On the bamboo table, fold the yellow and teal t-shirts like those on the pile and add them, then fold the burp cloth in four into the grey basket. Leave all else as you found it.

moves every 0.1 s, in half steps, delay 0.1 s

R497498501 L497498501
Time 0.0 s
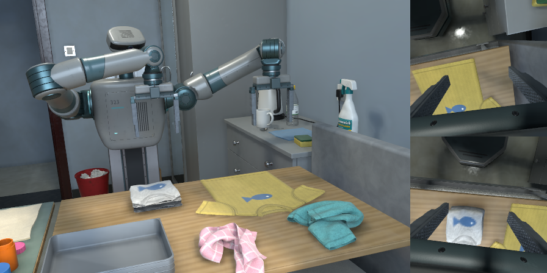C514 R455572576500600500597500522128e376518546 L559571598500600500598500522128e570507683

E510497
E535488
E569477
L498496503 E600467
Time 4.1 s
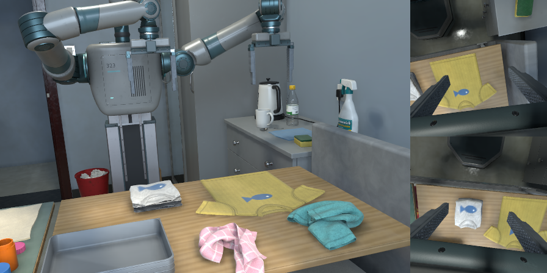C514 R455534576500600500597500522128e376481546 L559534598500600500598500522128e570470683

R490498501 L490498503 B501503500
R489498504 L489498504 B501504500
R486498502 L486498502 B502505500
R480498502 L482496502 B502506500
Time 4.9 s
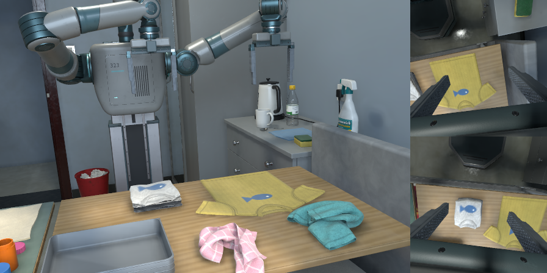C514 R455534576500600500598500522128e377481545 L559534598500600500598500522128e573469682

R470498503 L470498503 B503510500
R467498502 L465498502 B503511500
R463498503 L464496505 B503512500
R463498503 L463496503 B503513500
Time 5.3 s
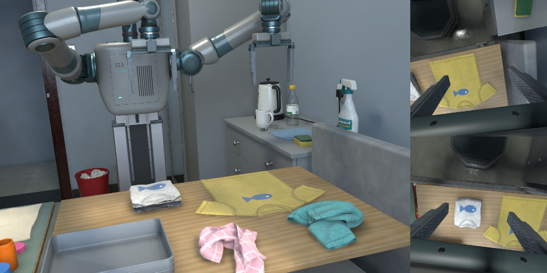C514 R455534576500600500597500522128e378481544 L559534598500600500598500522128e577467682

R459498504 L461496504 B504514500
R459498504 L459498504 B504514500
R457498503 L457498503 B504515500
R455498503 L455498503 B504515500
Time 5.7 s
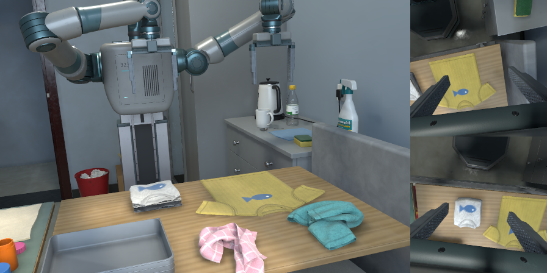C514 R456534576500600500597500522128e379481544 L560534598500600500598500522128e582464680

R453498504 L454498506 B505516500
R453498504 L454498506 B505516500
R453498504 L451498505 B505516500
R451498505 L451498505 B505516500
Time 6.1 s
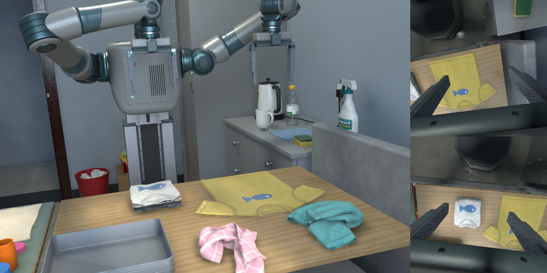C514 R456534576500600500597500522128e379482543 L560534598500600500598500522128e587461679

R449498505e454498502 L449496505 B505517500
R449498505 L449496503 B504517500
R451498505 L451498505 B504517500
R449498505 L449498505 B505517500
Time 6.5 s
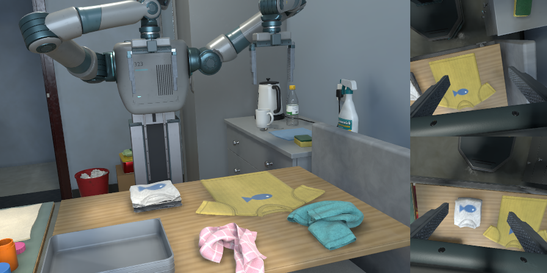C514 R456534576500600500597500522128e379482542 L560534598500600500598500522128e592457676

R449498503 L451498505 B505517500
R451500503 L451498503 B505517500
R451500503 L451498503 B505516500
R451498505 L451498505 B505516500
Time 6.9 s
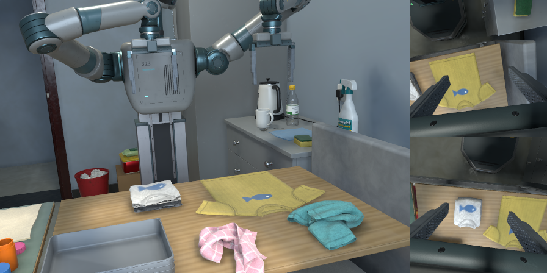C514 R456534575500600500597500522128e379483542 L560534598500600500598500522128e597453673

R451498505 L451498505 B504516500
R453498504 L453496504e485480478 B504516500
R456498505 L454498506 B504515500
R456500505 L457498503 B504514500
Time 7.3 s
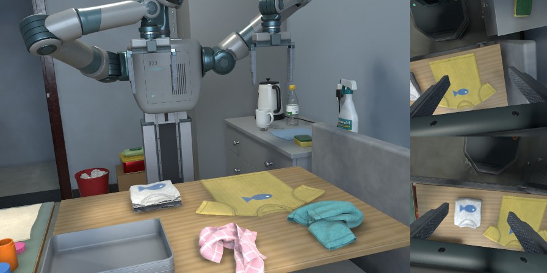C514 R455534575500600500597500522128e379484543 L559534598500600500598500522128e601449670

R457500503 L457498503 B504514500
R457500503 L457498503 B504514500
R461498504e461502510 L459498504 B504513500
R464498505e461502510 L464498505 B503512500
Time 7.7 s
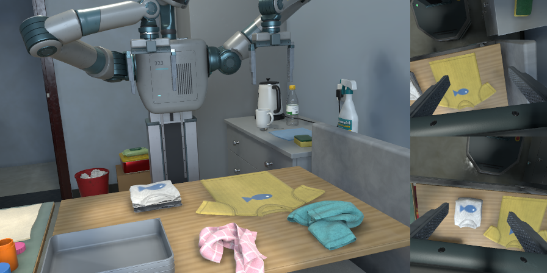C514 R455534575500600500597500522128e379485544 L559534598500600500598500522128e605445667

R466498504e466500511 L466498504 B503511500
R466498504 L468498504 B503510500
R470498503 L470498503 B503509500
R471500503 L471498503 B503509500
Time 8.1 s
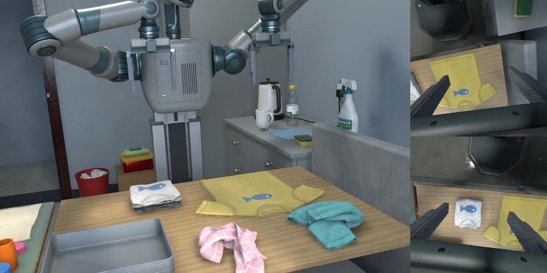C514 R455534576500600500597500522128e378485545 L559534598500600500598500522128e607442664

R476500503 L474498504 B502508500
R478498503 L478498503 B502507500
R480498504 L480498504 B502506500
R482498503 L482498503 B501505500
